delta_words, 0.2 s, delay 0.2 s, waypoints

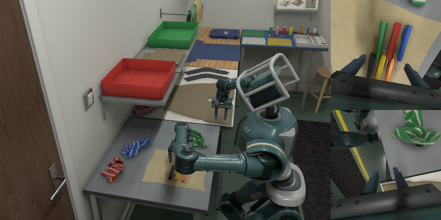R 298 945 1505, 0 100 -1, -97 0 26, 41. L 59 1045 1233, 0 100 0, 97 0 -23, 108. Base. Camera 1095, -1 51 86, 100 3 0

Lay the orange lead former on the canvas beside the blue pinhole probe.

R right 0 L right 1 down 9 away 4 tipaway 1 B500500500
